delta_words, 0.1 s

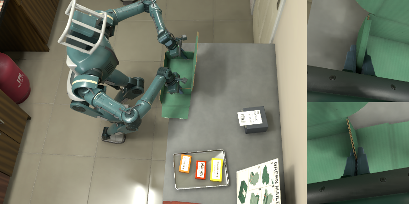R -52 1729 915, 37 93 -4, -9 -1 -100, 2. L -21 1737 1154, 52 85 -6, -11 -1 -99, 9. Base. Camera 2591, -11 89 44, 99 12 0

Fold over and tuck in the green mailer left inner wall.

R right 2 down 2 away 1 tipaway 0 open 2 L down 38 away 1 tipaway 1 ccw 1 tipleft 2 close 2 B500500500
